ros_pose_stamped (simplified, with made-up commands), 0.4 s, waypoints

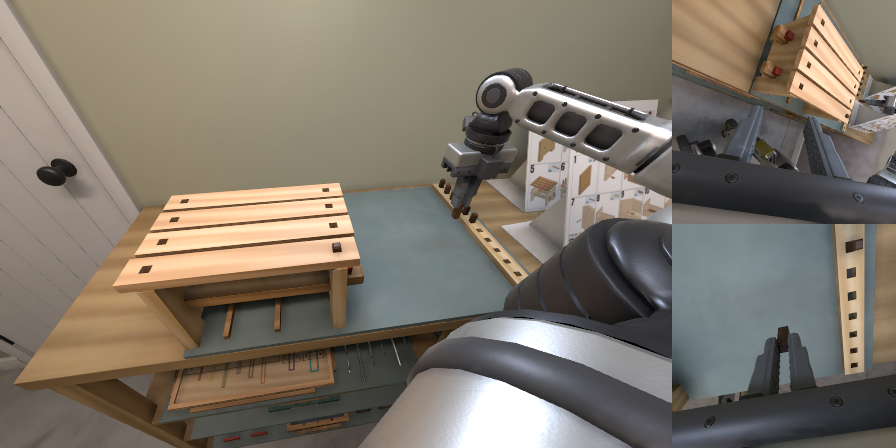R 256 -544 158, 0 -1 -100, -54 -84 1, 11. L 436 162 326, 13 -68 -72, -33 -72 62, 44. Base. Camera 104 -56 461, 57 -51 -64, -66 -75 0
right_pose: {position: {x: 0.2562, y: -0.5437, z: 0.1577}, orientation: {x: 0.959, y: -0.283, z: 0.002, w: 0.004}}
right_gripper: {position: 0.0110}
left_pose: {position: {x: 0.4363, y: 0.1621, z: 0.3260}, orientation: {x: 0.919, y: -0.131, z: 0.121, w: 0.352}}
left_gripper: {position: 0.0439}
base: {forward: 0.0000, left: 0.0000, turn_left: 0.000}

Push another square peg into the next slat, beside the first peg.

right_pose: {position: {x: 0.2954, y: -0.4063, z: 0.1944}, orientation: {x: 0.959, y: -0.283, z: 0.001, w: 0.002}}
right_gripper: {position: 0.0000}
left_pose: {position: {x: 0.4365, y: 0.1621, z: 0.3266}, orientation: {x: 0.919, y: -0.131, z: 0.121, w: 0.352}}
